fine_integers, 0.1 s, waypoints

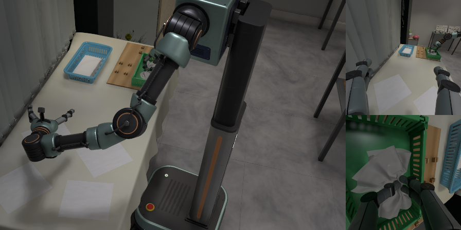R 398 -321 799, 49 10 -86, 85 16 50, 0, tips 0 -14 145, 12 -1 146, -12 0 146. L 490 381 1027, 38 -89 -23, -92 -40 1, 126, tips 0 75 145, 12 -74 147, -12 -74 147. Base. Camera -214 1257 2064, 19 -70 -68, -93 -36 11
39756,-32100,79897,17524,21215,5725,0,0,-1448,14496,1152,-67,14635,-1152,46,14591,49019,38123,102688,17102,-11166,13410,12610,0,7514,14544,1152,-7408,14653,-1151,-7408,14653,0,0,0

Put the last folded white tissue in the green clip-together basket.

39724,-32099,79981,17522,21215,5724,850,0,-1431,14509,1151,1268,14724,-1151,1264,14681,49052,38057,102714,17099,-11177,13421,12610,0,7515,14544,1151,-7411,14652,-1151,-7411,14652,4,33,6
